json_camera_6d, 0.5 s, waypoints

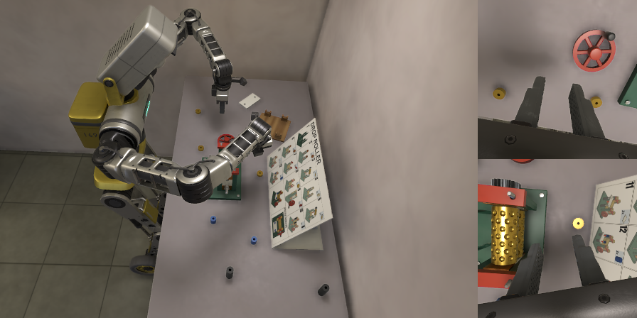R 50 -27 1228, -7 31 95, 96 -24 15, 35. L -72 -222 1420, -6 59 80, 0 81 -59, 29. Base. Camera 1166, 6 -59 -80
{"right": {"position": [0.050, -0.027, 1.228], "rotation": [-0.278, -0.918, 0.283, 0.958, -0.244, 0.149], "gripper": 0.035}, "left": {"position": [-0.072, -0.222, 1.420], "rotation": [0.998, 0.035, 0.049, 0.001, 0.806, -0.592], "gripper": 0.029}, "base": [0.000, 0.000, 0.000]}

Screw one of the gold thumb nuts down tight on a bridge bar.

{"right": {"position": [0.091, 0.007, 1.322], "rotation": [-0.602, -0.692, 0.399, 0.796, -0.480, 0.369], "gripper": 0.035}, "left": {"position": [-0.072, -0.222, 1.420], "rotation": [0.998, 0.035, 0.049, 0.001, 0.805, -0.593], "gripper": 0.029}, "base": [0.000, 0.000, 0.000]}
